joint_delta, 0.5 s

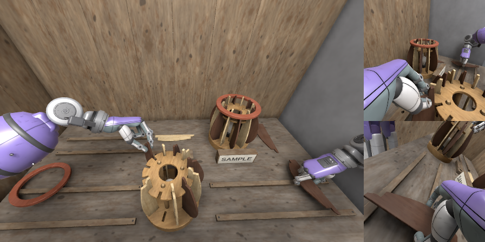R joints 74 69 -81 49 131 -81 -122, 379 -495 30, 0 0 -100, 2 100 0, 36, tips 16 12 113, 15 82 115, 6 44 63, -10 42 57. L joints 69 56 -50 107 108 -57 0, 433 93 218, -36 -50 -79, -72 69 -11, 1, tips 15 -39 124, 24 -55 126, 6 -55 125, -10 -43 56. Torso joints 478. Base. Camera 147 -4 558, 77 -4 -64, -5 -100 0

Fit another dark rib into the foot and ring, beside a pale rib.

R566577502704501498753485t500507500i501492499m500501500r500500500 L514515463577407539564499t501488496i498507497m500505498r500500500 B500500500
